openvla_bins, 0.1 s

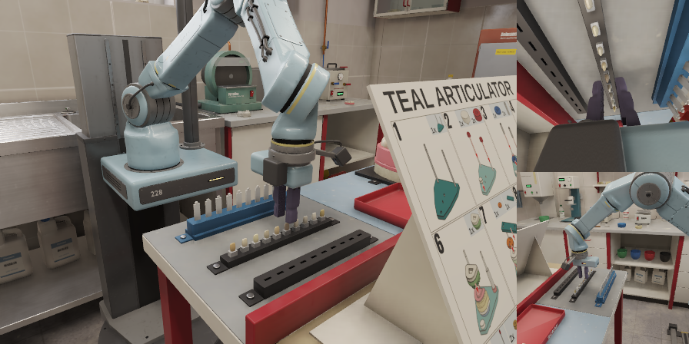R 48 66 538, -1 95 32, -61 -26 75, 17. Base. Camera 283, 1 -95 -32

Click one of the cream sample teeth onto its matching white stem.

128 128 128 128 128 128 60 128 128 128
